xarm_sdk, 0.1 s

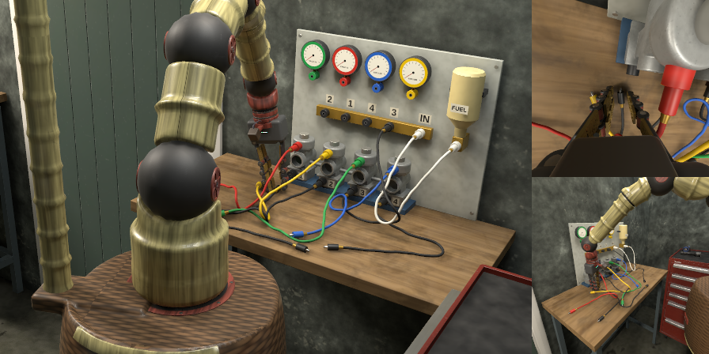R 716 -52 25, 2 -18 -98, -18 -97 18, 27. Base. Camera -915 -298 746, 91 15 -39, 18 -98 3
arm.set_servo_cartesian([716.1, -51.5, 25.1, 169.8, -3.0, -10.1])
arm.set_gripper_position(175)
base.move(0.0, 0.0, 0.0)

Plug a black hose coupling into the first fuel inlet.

arm.set_servo_cartesian([705.2, -49.9, 25.5, 169.9, -3.4, -8.2])
base.move(0.1, 0.0, 0.0)
